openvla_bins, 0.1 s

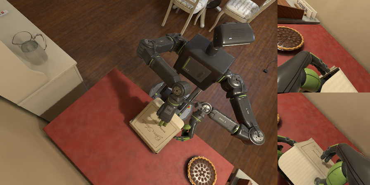R 147 137 824, 0 31 95, -53 81 -26, 49, tips 15 15 124, 24 79 125, 7 79 126, -10 40 66, -22 39 60. L 211 242 868, -91 30 27, -26 -95 19, 7, tips 14 -37 123, 25 -58 127, 9 -59 128, -10 -43 56, -22 -42 51. Base. Camera 1005, 10 -41 -91

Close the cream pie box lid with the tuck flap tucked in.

128 126 129 128 128 131 128 128 128 128 128 128 128 128 128 128 128 128 128 128 128 128 130 127 131 130 129 130 74 128 134 129 128 124 128 127 123 128 128 130 130 128 130 130 128 128 128
